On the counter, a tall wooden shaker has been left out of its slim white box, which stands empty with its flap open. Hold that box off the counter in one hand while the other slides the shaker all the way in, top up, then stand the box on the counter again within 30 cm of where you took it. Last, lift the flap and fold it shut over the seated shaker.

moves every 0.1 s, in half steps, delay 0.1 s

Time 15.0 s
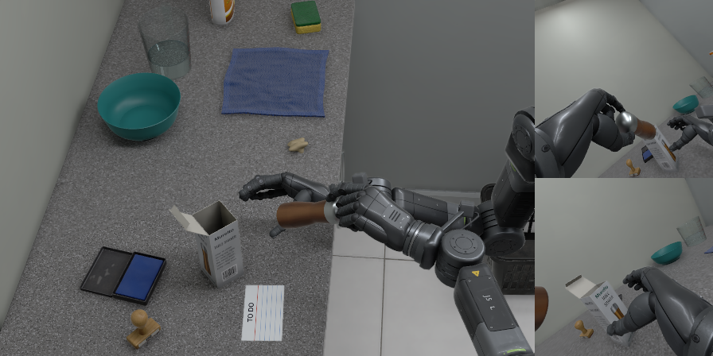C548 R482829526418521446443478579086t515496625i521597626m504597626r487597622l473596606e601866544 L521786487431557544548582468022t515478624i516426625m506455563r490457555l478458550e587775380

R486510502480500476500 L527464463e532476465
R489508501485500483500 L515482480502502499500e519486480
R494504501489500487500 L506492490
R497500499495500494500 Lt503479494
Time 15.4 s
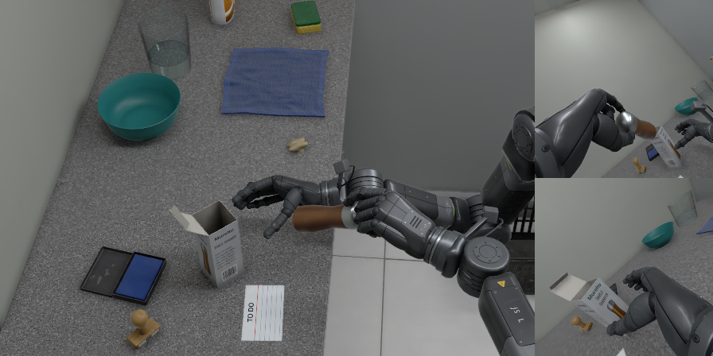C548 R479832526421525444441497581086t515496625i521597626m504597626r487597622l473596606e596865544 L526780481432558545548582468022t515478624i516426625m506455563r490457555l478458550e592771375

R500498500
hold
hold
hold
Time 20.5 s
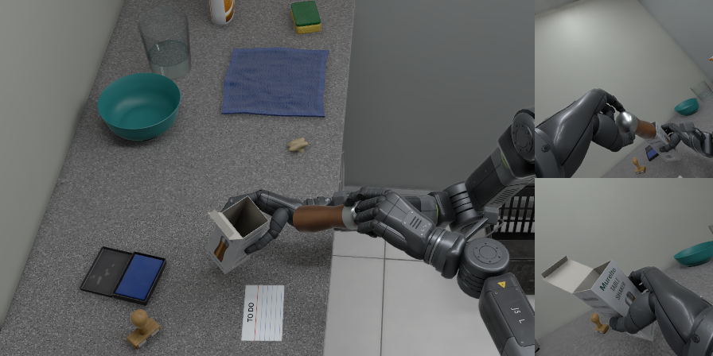C548 R474825511423520439438456565057t516508624i521580625m504580625r487580622l472578609e590861554 L526780481432558545548582469022t516478624i516426625m506455563r490457555l478458550e592771375

R530468488526484525500
R531470490526486525500
R530470492526486525500
R530470492526486525500
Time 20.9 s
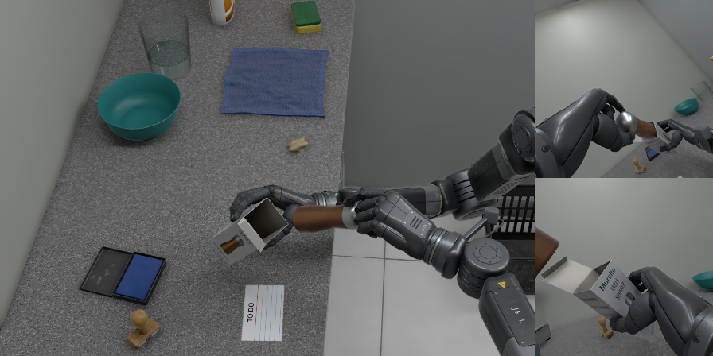C548 R479819508426518435442435548057t515507624i521580625m504580625r487579621l473578609e592858562 L526780481432558545548582468022t516478624i516426625m506455563r490457555l478458550e592771375

R529470495522486523500
R529474495519486522500
R525478497517490516500
R519482498511494510500
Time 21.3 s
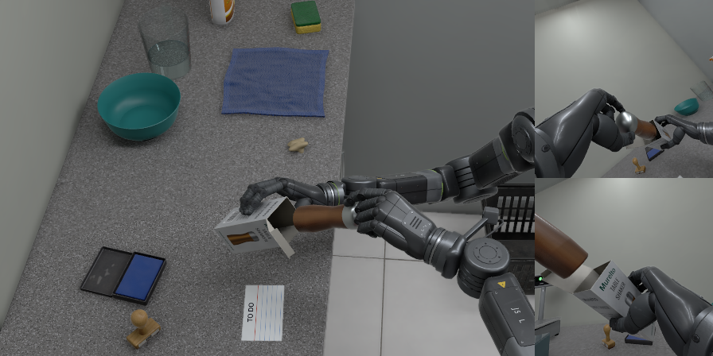C548 R485814507430517431449420531057t515507624i521580625m504580625r487579621l473578609e593855569 L526780481432558545548582469022t516478624i516426625m506455563r490457555l478458550e592771375

R513488496505496506500
R507494497
hold
hold
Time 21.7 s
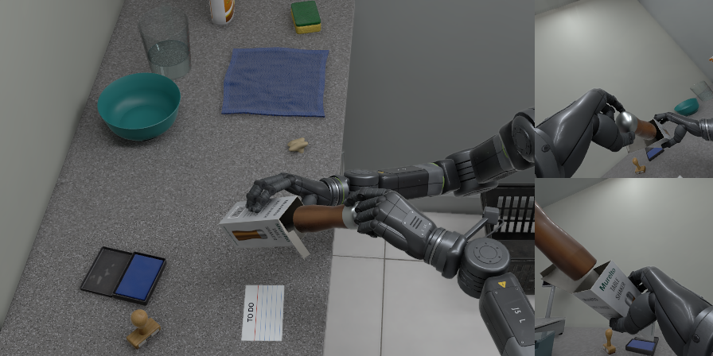C548 R487812507431517430452417527057t515507624i521580625m504580625r487579621l473578609e593854570 L526780481432558545548582469022t516478624i516426625m506455563r490457555l478458550e592771375

L494502501499496503500
L487506506497494504500
L481514511
L478518515
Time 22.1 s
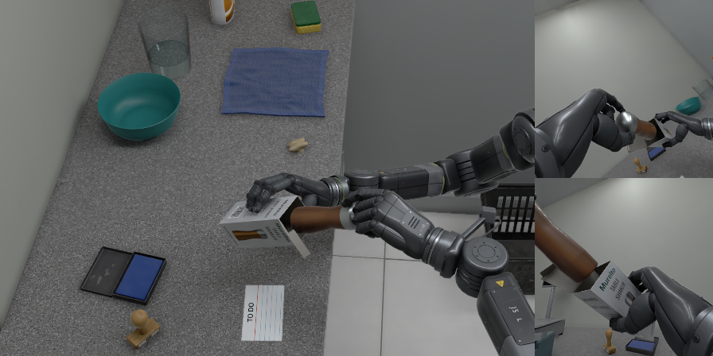C548 R487812507431517430452417527057t515507624i521580625m504580625r487579621l473578609e593854570 L524781481430557543548582469022t516478624i516426625m506455563r490457555l478458550e590773377

L470524517
L464530522
L454540529e470536539
L446548535e467542547
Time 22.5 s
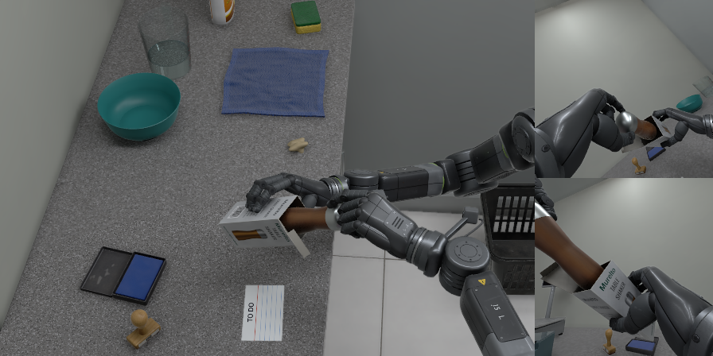C548 R487812507431517430452417527057t515507624i521580625m504580625r487579621l473578609e593854570 L517787486430557543548582469022t516478624i516426625m506455563r490457555l478458550e585779383

L447548537e470544548
L451546532e475546545
L465530524e481532538
L477520513
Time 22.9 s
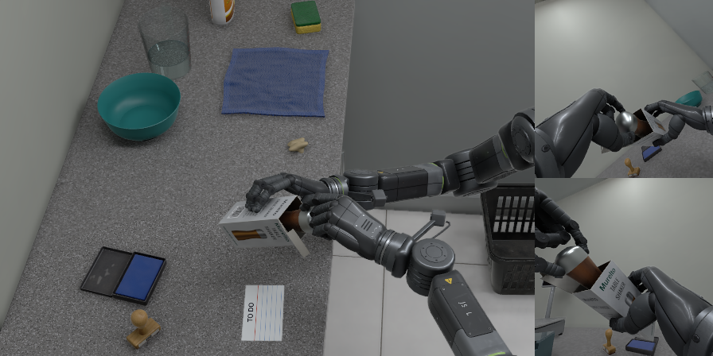C548 R487812507431517430452417527057t515507624i521580625m504580625r487579621l473578609e593854570 L505797493430558543548582469022t516478624i516426625m506455563r490457555l478458550e580787392

L492508506
hold
hold
hold
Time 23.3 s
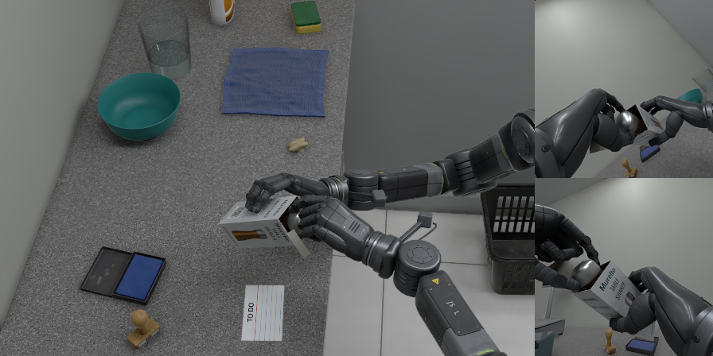C548 R487812507431517430452417527057t515507624i521580625m504580625r487579621l473578609e593855571 L503799495430557543548582469022t516478624i516426625m506455563r490457555l478458550e579788393

L504496498
hold
L504494498
hold
hold
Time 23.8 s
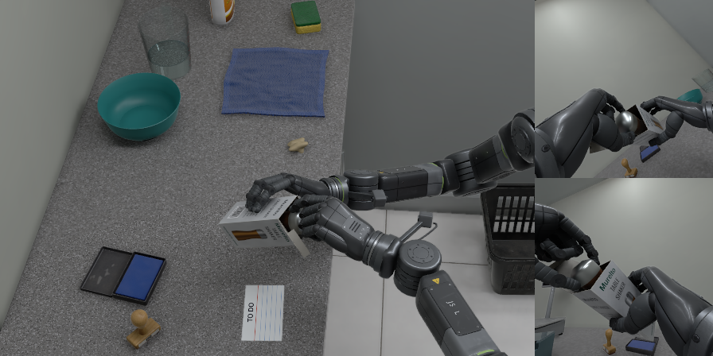C548 R487812507431517430452417527057t515507624i521580625m504580625r487579621l473578609e593855571 L503799495430557543548582469022t516478624i516426625m506455563r490457555l478458550e579788393

Rt499514499r500499500l499499500
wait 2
Lt501489498i501511498
Lt499500500i500501500
Lt500501500i500499500
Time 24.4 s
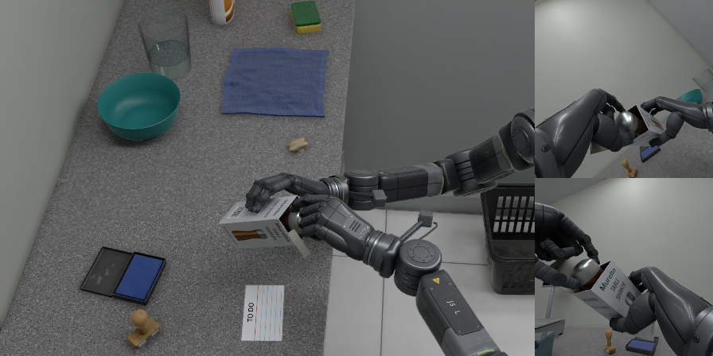C548 R487812507431517430452417527057t515507624i521580625m504580625r487579621l472578609e593855571 L503799495430557543548582469023t516478624i516426625m506455563r490457555l478458550e579788393

Lt500501500i500498500
Lt500501500i500498500
Lt500502500i500497500
Lt500506500i500496500m500501504r500502504l500501503
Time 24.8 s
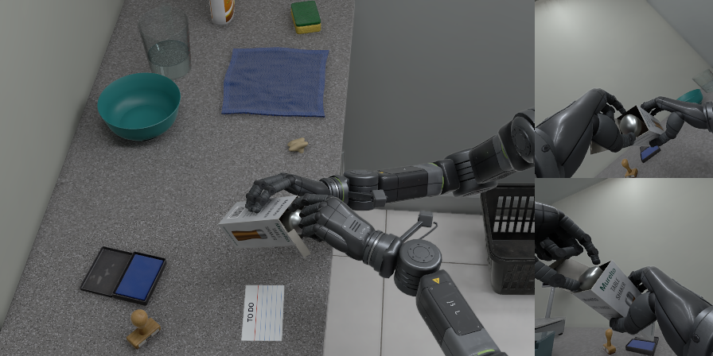C548 R487812507431517430452417527057t514507624i521580625m504580625r487579621l472578609e593855571 L503799495430557543548582469026t515480624i516423625m506455563r490457555l478458550e579788393

Li500498500m500501506
Rt501514500l501498500 Lm500500506r500502507l501502506
Lm500500506r500500504l501501503
Lm500500505r500500504
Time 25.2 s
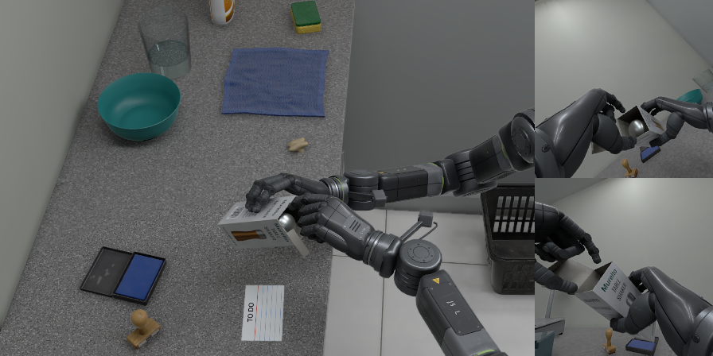C548 R487812507431517430452417527058t514507624i521579625m504580625r487579621l472577609e593855571 L503799495430557543548582469033t515486624i516421625m506456569r490459561l478460555e579788393

Lm500501504r500500502l500500502
Lr500500502
Li499499500m500500501r500500502
Ll500500502
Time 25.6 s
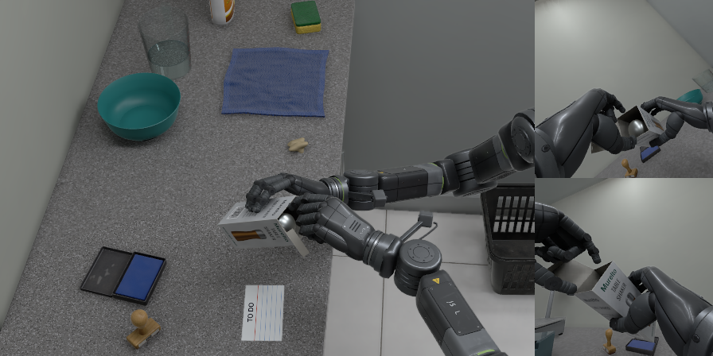C548 R487812507431517430452417527058t515507624i521579625m504580625r487579621l472577609e593855571 L503799495430557543548582469033t515486624i515420625m506457574r490459565l478461558e579788393

Lt500503500i500497500r500501501
Rt502515499l500499500 L510492493t500508500i500492500r500501501
R502498499 L523482487t500512500i500489500
R498500501498500496500 L539466475
R493504503495502494500 L553456463
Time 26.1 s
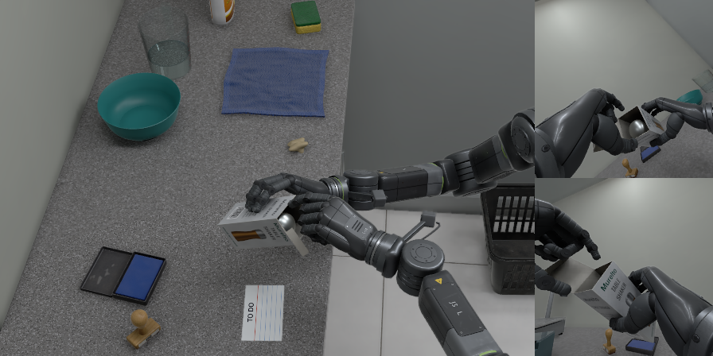C548 R487812507431517430451417527057t516507624i521580625m504580625r487579621l472577609e593854571 L506797493430557543548582469047t515495625i515411625m506456574r490460566l478461559e580786390

R484510508490502485500 L561450460e528452453
R475518512485502478500 L561450462e530450457
R467522518481504474500t500514499 L546460471e525460468
R463526520476504469500 L529476482
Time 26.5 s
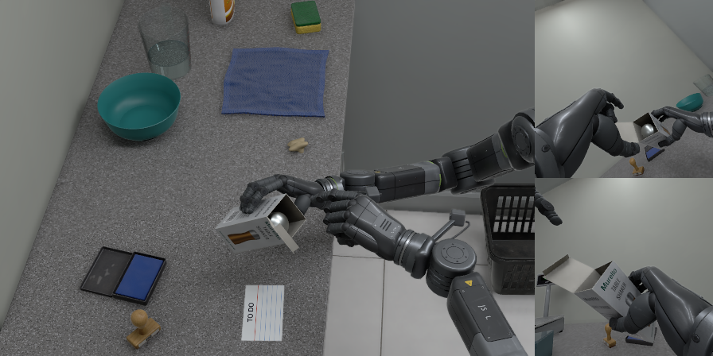C548 R483815509432519429444424533057t516507624i521580625m504580625r487579621l472577609e591853572 L516788486430557543548582469051t515499624i515409625m506456574r490460566l478461559e585779382

R459526522475504467500 L514488491
R459530522477504467500
R462530523477504467500e472474525
R462530523477504467500e472470525
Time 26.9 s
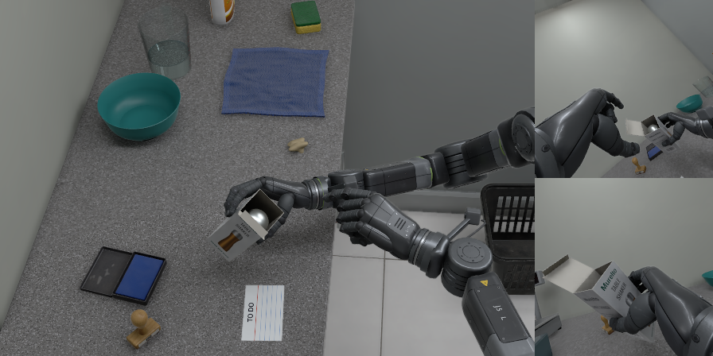C548 R474822514435523427429448547057t515507624i521580625m504580625r487579621l472577609e586849575 L520785484430557543548582469051t515499624i515409625m506456574r490460566l478461559e587776379

R462530523478504468500e473470522
R464528522478502468500e471470518 L503496496
R464528522478502468500e469468519
R464524522478504468500e469466519
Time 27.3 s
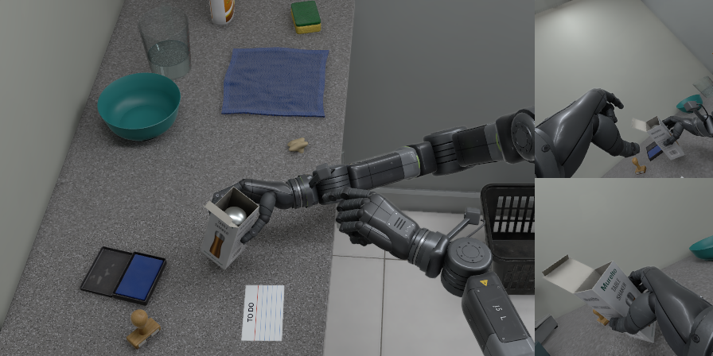C548 R466829518439525424421474555057t515507624i521580625m504580625r487579621l472577609e580843579 L520785484430557543548582469051t515499624i515409625m506456574r490460566l478461559e587776379

R469518519481504474500
R476516516485502478500
R489516510491502486500
R495518504497500493500
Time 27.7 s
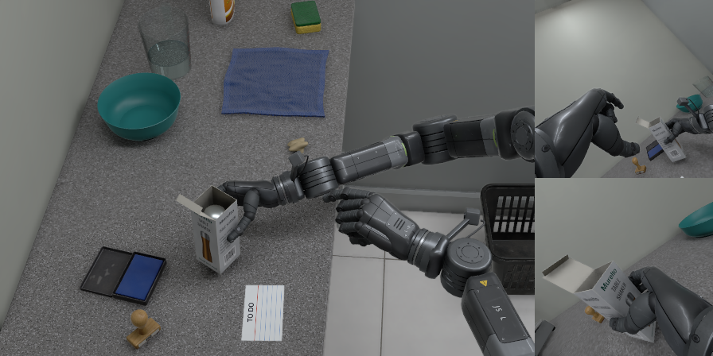C548 R460834522442525422419495559057t515507624i521580625m504580625r487579621l472577609e575838581 L519785484430557543548582469051t515499624i515409625m506456574r490460566l478461559e587776379

R502520499499500498500
R502516499t500511500i500494500l501499500
Rt500504500i500498500m500499500l501500500
Rt500499500i500501500m500501500r500501500l500501500
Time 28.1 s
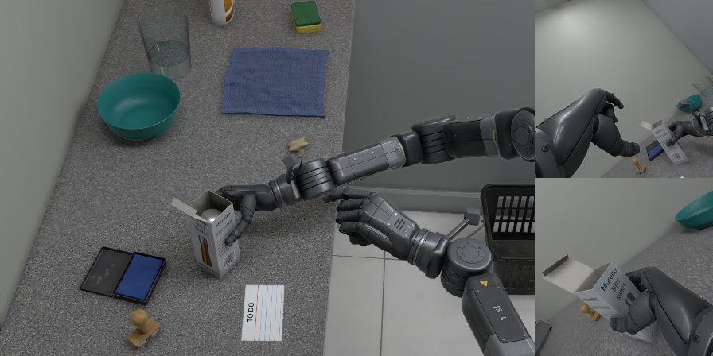C548 R459837522442525422419497559058t516507624i521580625m504580625r487579621l473577609e576839580 L520785484430557543548582469051t515499624i515409625m506456574r490460566l478461559e587776379

R502500499t500499500m500502500r500502500
Rt500499500i500502500m500502500r500503500l499502500
Rt500498500i500503500m500503500r500503500l500503500
Rt499495500i500507500m500507500r500507500l500507500
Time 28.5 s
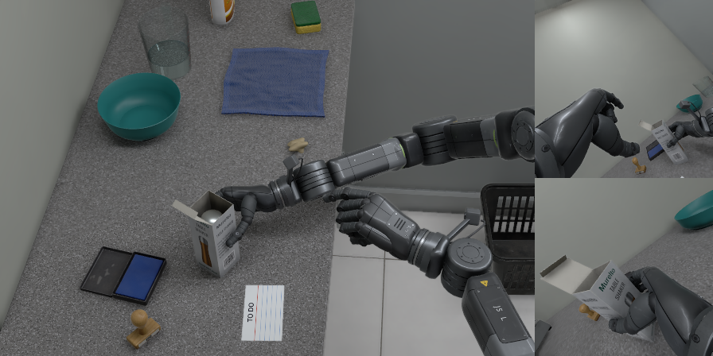C548 R459838523442526422419497559062t516505624i521582625m504582625r487581621l472579609e576839580 L520785484430557543548582469051t515499624i515409625m506456574r490460566l478461559e587776379

Rt499494500i500509500m500509500r500510500l500513499
Rt500497500l500512499
Rt500501500m500504500
Rt500503500
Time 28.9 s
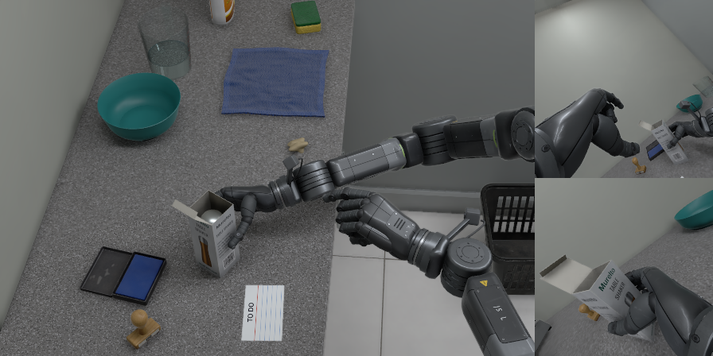C548 R459838522442526422419497559076t515499624i521591625m504590625r487591621l472593608e576839580 L520785484430557543548582469051t515499624i515409625m506456574r490460566l478461559e587776379

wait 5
R502496499
hold
hold
hold
R505492502501504502500t500495500i500506500m500505500r501506500l499506498
R510488506504508503500t500490500i500511500m500511500r501511500l500507497
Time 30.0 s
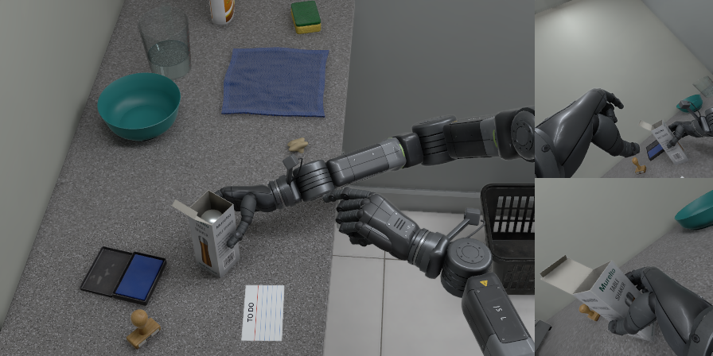C548 R459838523442526422419497559075t515502624i521591625m504592625r487592621l473592608e576840580 L520785484430557543548582469051t515499624i515409625m506456574r490460566l478461559e587776379

R516482510504514505500t500487499i500510500m500514500r500513500l499511495
R519476513506522508500i500506499r500509500
R524470513510530511500i500504499r500505500
R525466510511534513500e522552440 L504498498
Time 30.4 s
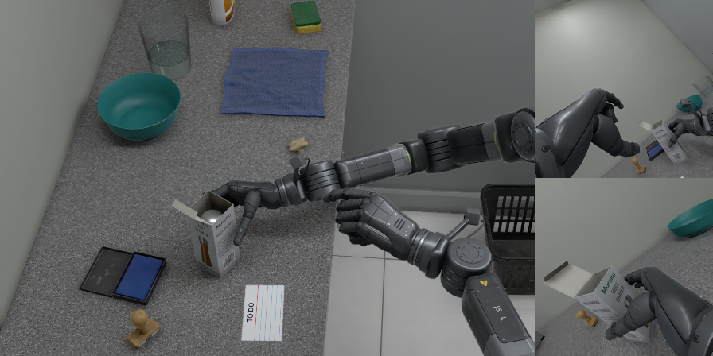C548 R462834525432526431427491568096t515489623i521602625m504606626r488606621l472602603e581847573 L520785484430557543548582469051t515499624i515409625m506456574r490460566l478461559e587776379

R524468504511536513500
R519470498511536513500l500502499
R518470491511536513500
R515470486511536513500
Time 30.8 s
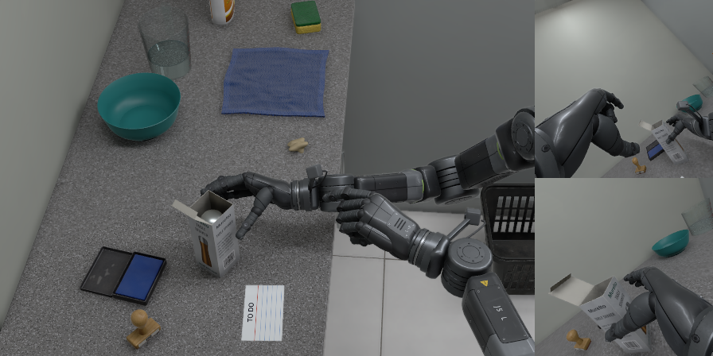C548 R465828527416524452447480583096t515488623i521605625m504606625r488607621l472604603e583857558 L520785484430557543548582469051t515499624i515409625m506456574r490460566l478461559e587776379

R513470481513534514500e493524412
R510470475513534514500e489516417
R507472472513536514500e483508417
R502472468511536513500e472498432
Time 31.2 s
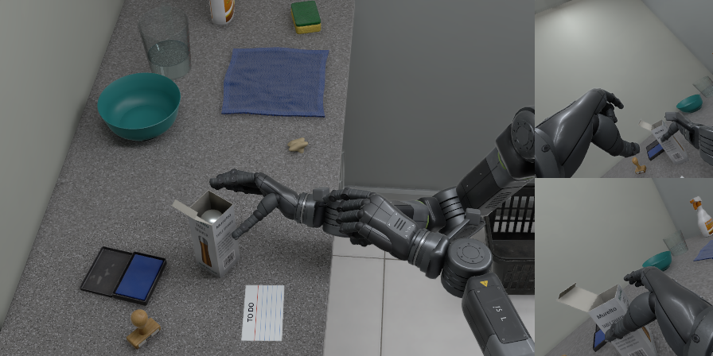C548 R467822524405519476471469591096t515488623i521605625m504606625r488607621l472605602e581861540 L520785484430557543548582469051t515499624i515409625m506456574r490460566l478461559e587776379

R497472466511536513500e461486450
R495472467511534514500e451478463
R492472469513534514500e447472468
R489472468512534512500e440466467
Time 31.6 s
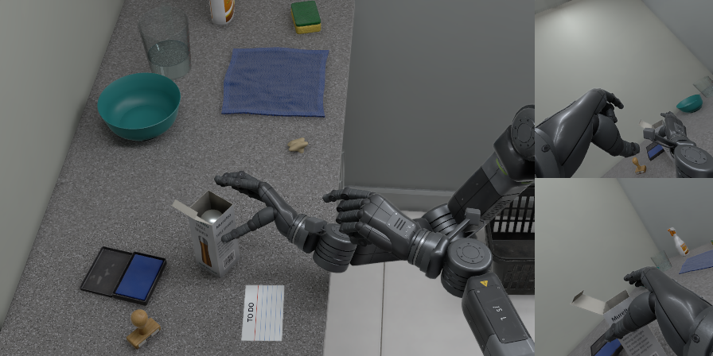C548 R466817519401511502497460592096t515488623i521605625m504606625r488607621l472605602e572857532 L520785484430557543548582469051t515499624i515409625m506456574r490460566l478461559e587776379

R485470469512536512500e434458465
R482472471512536512500e433450463
R477472475512534512500e437444461
R475472481511532513500e443442454
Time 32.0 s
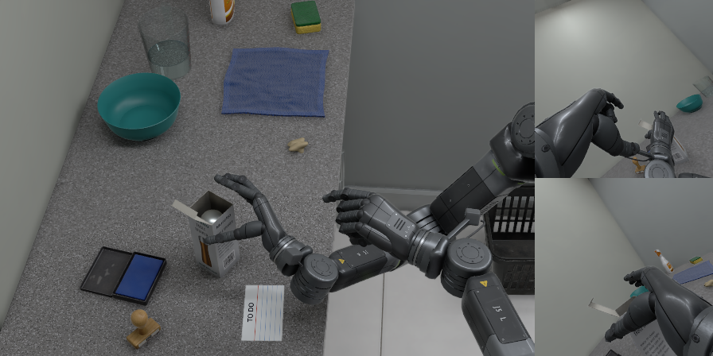C548 R462812514404502527523453585096t515488623i521605625m504606625r488607621l472605602e559847524 L520785484430557543548582469051t515499624i515409625m506456574r490460566l478461559e587776379

R479474488510528511500
R485478492509522509500
R496480500504514505500
R504482509503508501500
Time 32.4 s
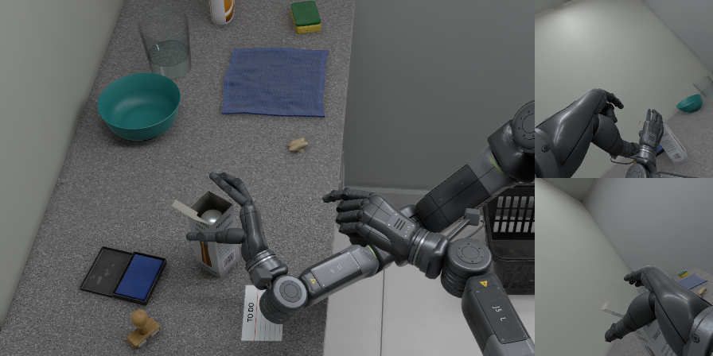C548 R458807512411492545542450576096t515488623i521605625m504606625r488607621l472605602e551839517 L520785484430557543548582469051t515499624i515409625m506456574r490460566l478461559e587776379

R514480520
R519476526
R522472527497500495500
R521470530492500488500
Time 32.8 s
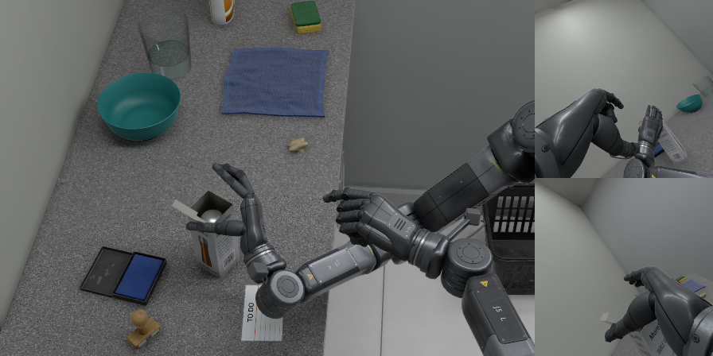C548 R460804515412492546544450574096t515488623i521605625m504606625r488607621l472605602e552840519 L520785484430557543548582469051t515499624i515409625m506456574r490460566l478461559e587776379

R525476539489500481500
R531484551488500475500
R530502557487500473500
R522518556486500476500
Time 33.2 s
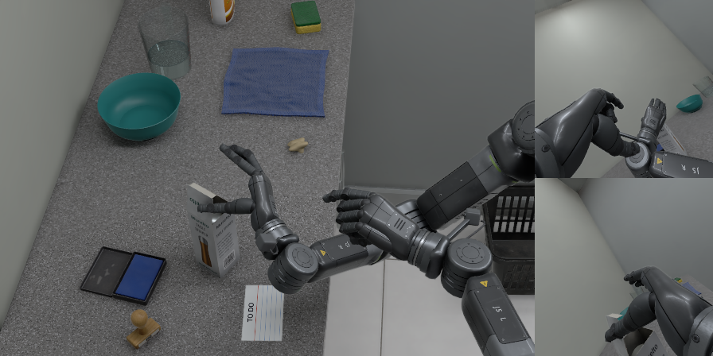C548 R466800525412509546536450579096t515488623i521605625m504606625r488607621l472605602e556845526 L520785484430557543548582469051t515499624i515409625m506456574r490460566l478461559e587776379

R513532545488500479500
R506538531490500480500
R502530514494502487500
R504518505497502493500
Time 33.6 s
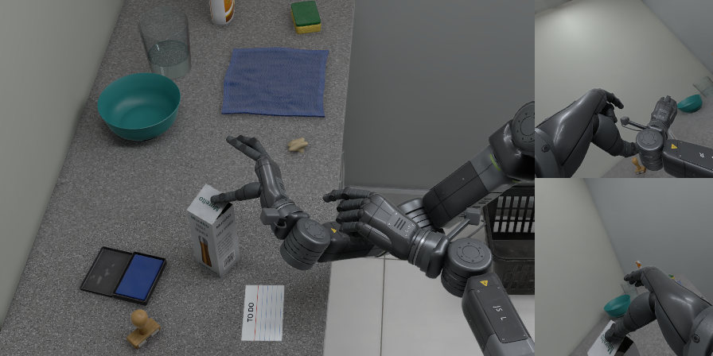C548 R468808533414526545528451583096t515488623i521605625m504606625r488607621l472605602e559848528 L520785484430557543548582469051t515499624i515409625m506456574r490460566l478461559e587776379

R504508500
hold
hold
Rt495498499
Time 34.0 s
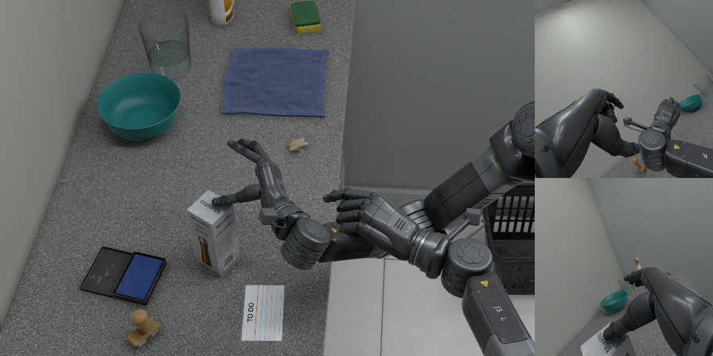C548 R468809534415528545528452583096t518489623i521605625m504606625r488607621l472605602e559848528 L520785484430557543548582469051t515499624i515409625m506456574r490460566l478461559e587776379

hold
R502496499t494498499
R502488499t493497499
R504474503
R510460511t494498499
R521450525t500501500
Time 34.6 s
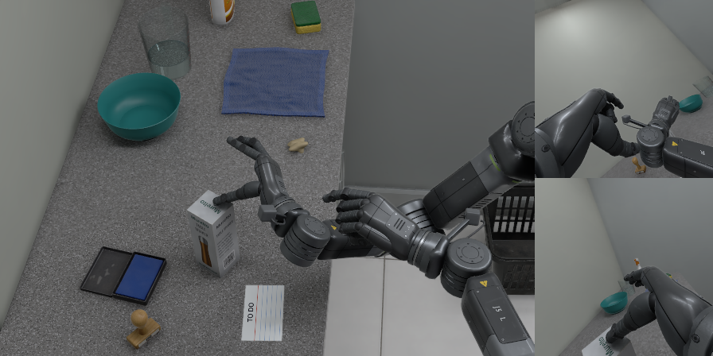C548 R468805535415528545528452583096t512486622i521605625m504606625r488607621l472605602e558847528 L519785484430557543548582469051t515499624i515409625m506456574r490460566l478461559e587776379

R532452543t503501501
R536458552e505504542
R536464552
R529472542
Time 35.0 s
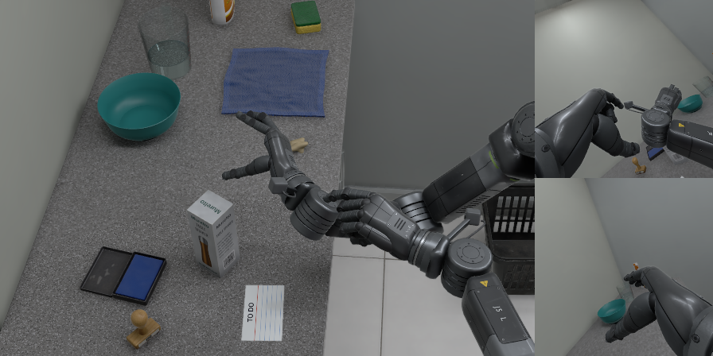C548 R474797544415528545528452583096t514487623i521605625m504606625r488607621l472605602e558847535 L520785484430557543548582469051t515499624i515409625m506456574r490460566l478461559e587776379

R519482526
R512488512
R506492504
hold
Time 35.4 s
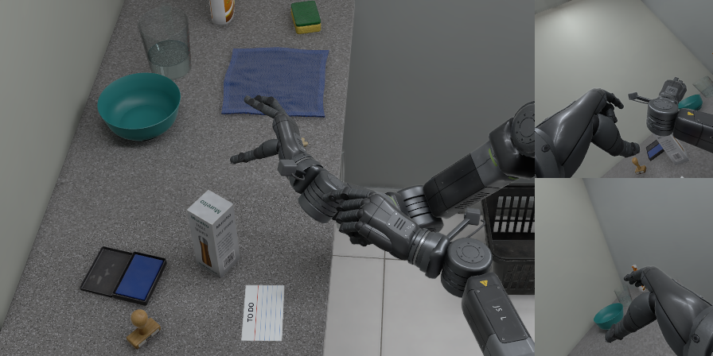C548 R477795548415528545528452583096t515487623i521605625m504606625r488607621l472605602e559848537 L520785484430557543548582469051t515499624i515409625m506456574r490460566l478461559e587776379

hold
hold
hold
hold
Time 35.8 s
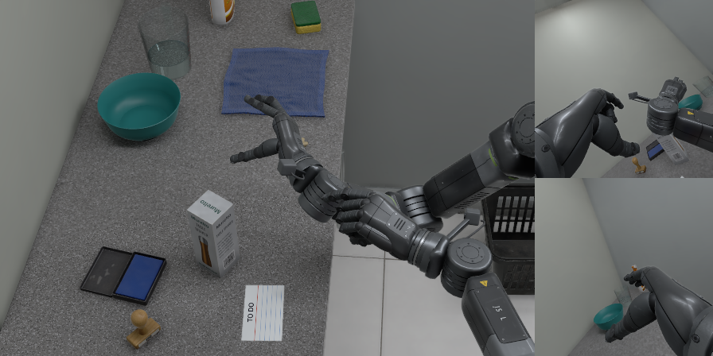C548 R477795548415528545528452583096t515487623i521605625m504606625r488607621l472605602e559847537 L520785484430557543548582469051t515499624i515409625m506456574r490460566l478461559e587776379

R504498498
hold
hold
hold
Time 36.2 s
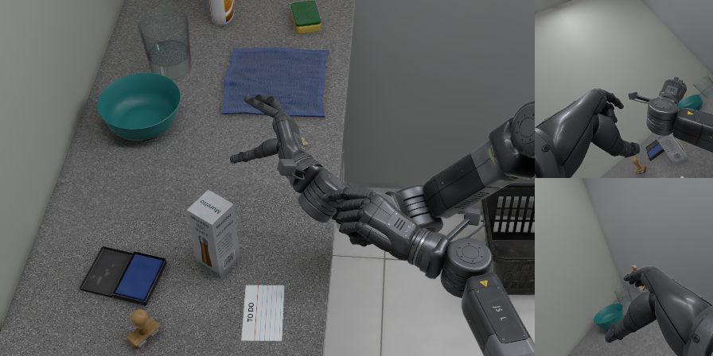C548 R477795548415528545528452583096t515487623i521605625m504606625r488607621l472605602e559848537 L520785484430557543548582469051t515499624i515409625m506456574r490460566l478461559e587776379

done
